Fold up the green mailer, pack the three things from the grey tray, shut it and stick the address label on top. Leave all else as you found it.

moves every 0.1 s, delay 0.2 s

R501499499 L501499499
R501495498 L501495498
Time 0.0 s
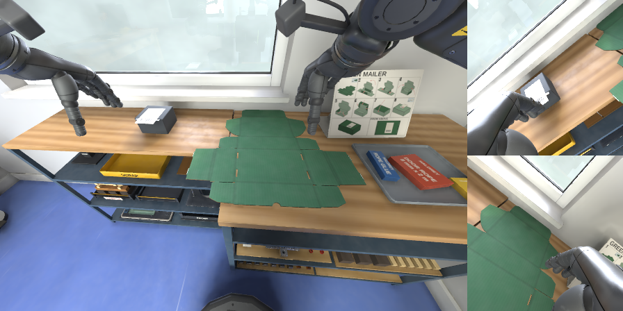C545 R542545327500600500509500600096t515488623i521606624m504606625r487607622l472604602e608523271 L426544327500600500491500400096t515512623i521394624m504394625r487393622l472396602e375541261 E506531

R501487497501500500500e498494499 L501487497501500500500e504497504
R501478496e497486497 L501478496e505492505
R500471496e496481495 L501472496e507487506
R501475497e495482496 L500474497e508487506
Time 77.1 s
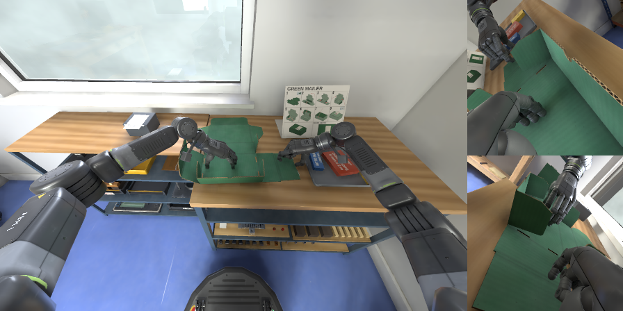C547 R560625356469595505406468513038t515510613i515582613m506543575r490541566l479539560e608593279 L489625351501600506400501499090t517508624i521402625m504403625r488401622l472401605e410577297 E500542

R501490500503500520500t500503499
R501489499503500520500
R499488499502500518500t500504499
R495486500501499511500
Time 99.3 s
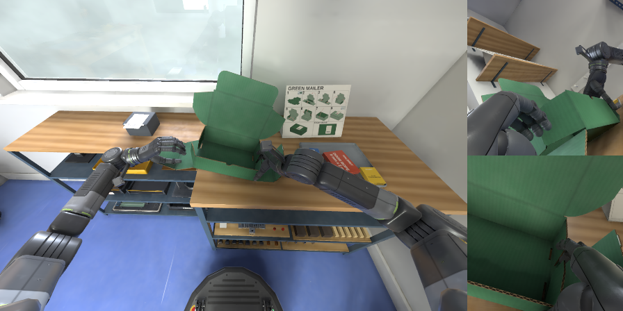C547 R522615336447585502521511597088t503525627i523636604m504621613r488631604l469625583e612591276 L455607348585550516450587496038t515481624i521428625m504428625r488427622l473425609e398604267 E500542

L523497500500502506500
L520498499500501507500t500495500i500502500m500501500
L517497499500500507500t500494499i500503500
Rt498505499 L513497499500499507500t500501500i500499500m500499500
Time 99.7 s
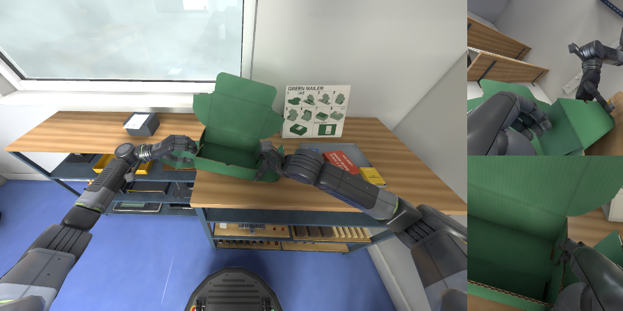C547 R522616336447585502521511597088t503525627i523636604m503622612r488631604l469625583e612591276 L465607348583555513445583498036t515479624i521428625m504428625r488427622l473425609e400603270 E500542

Rt497509498 L508498499t500503500
Rt496510497 Li501496501
Rt498507498
Rt500502500
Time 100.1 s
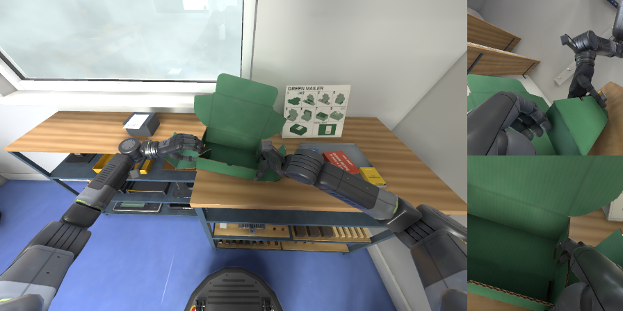C547 R522616336447584502521511597082t500532625i522636604m504622612r488631604l469625583e612591276 L469606348578561513438579498035t515478624i521428625m504428625r488427622l473425609e399602271 E500542

Rt502500501m507501500 Li500499500
hold
L501499499
L502499499500501500500
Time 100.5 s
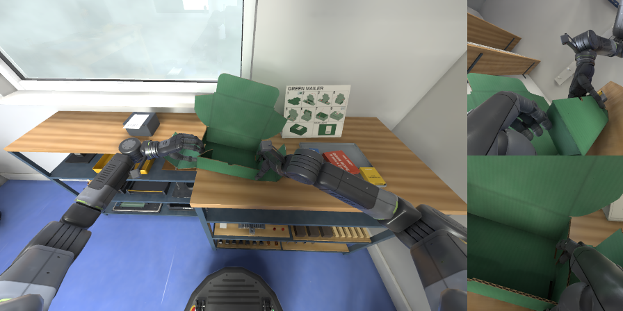C547 R522616336447584502521511597081t500533625i522636604m504622613r488631604l469625583e612591276 L469606348578561513439579498036t515478624i521427626m504427625r488427622l473425609e399602271 E500542

hold
hold
Li500500499
hold
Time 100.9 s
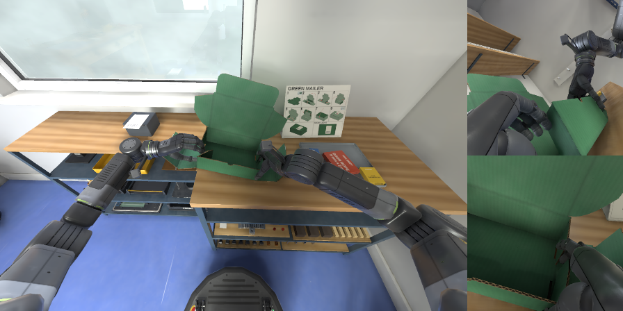C547 R522616336447584502521511597081t501533625i522636604m504622613r488631604l469625583e612591276 L469606348578561513438579498036t515478624i521427626m504427625r488427622l473425609e400602271 E500542

hold
Li500500501
R500500499499500500500
R499499499499499497500
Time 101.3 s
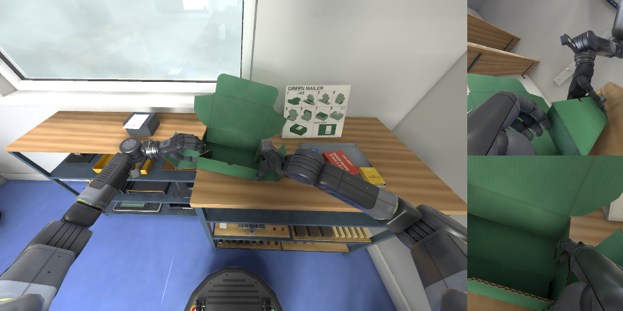C547 R522616336447584502521511597081t501533625i522636604m503622613r488631604l469625583e612591276 L470606348578561513438579498036t515478624i521427625m504427625r488427622l473425609e400602271 E500542

R498499499499498495500 L501499499
R497499500499497494500
R498500500499497493500 L500496499
R498500500499497492500 L498491499
